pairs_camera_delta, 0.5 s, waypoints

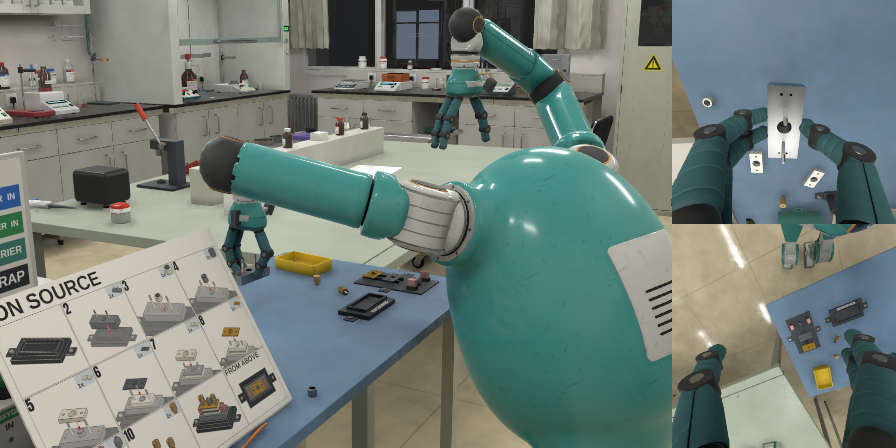R 271 -183 1662, 1 97 24, -77 16 -62, 126, tips 0 -75 146, 12 74 147, -12 74 147. L -181 94 1627, 1 97 24, 81 14 -57, 31, tips 0 25 145, 12 -23 146, -12 -23 146. Base. Camera 567, -1 -97 -24

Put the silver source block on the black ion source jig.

R: position x=+1 y=+0 z=+0 | L: position x=+201 y=-11 z=-25 rotation rx=-0.2 ry=-4.1 rz=-1.4 grip=-15 thumb thumb_x=+0 thumb_y=-17 thumb_z=-6 index index_x=+0 index_y=+13 index_z=-4 middle middle_x=+0 middle_y=+13 middle_z=-4 | base forward=+0 left=+0 turn_left=+0.0
